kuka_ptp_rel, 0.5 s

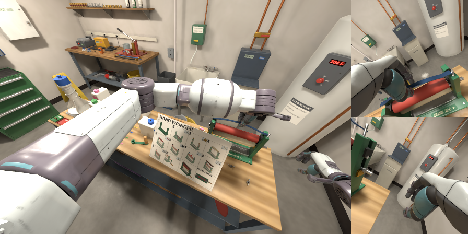R joints -19 48 24 120 20 -46 40, 513 -593 126, 32 -12 -94, 88 -33 34, 31, tips 22 32 154, 34 83 155, 9 84 154. L joints 93 4 -90 95 41 -84 80, 643 -278 259, 6 1 -100, -97 23 -6, 9, tips 20 -42 153, 33 -70 154, 9 -73 154. Torso joints 544. Base. Camera 142 14 727, 71 12 -69, 16 -99 0

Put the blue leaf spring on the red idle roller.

R: PTP_REL {A1 0.02, A2 -0.01, A3 -0.02, A4 0.07, A5 -0.06, A6 -0.08, A7 0.02}
R: GRIP(31.4)
L: PTP_REL {A1 0.11, A2 -1.89, A3 -1.17, A4 -1.01, A5 -2.01, A6 -2.58, A7 2.20}
L: GRIP(0.0)
L: SET_thumb({thumb_x 0.6, thumb_y -1.1, thumb_z -0.6})
L: SET_index({index_x 0.4, index_y -0.6, index_z -0.1})
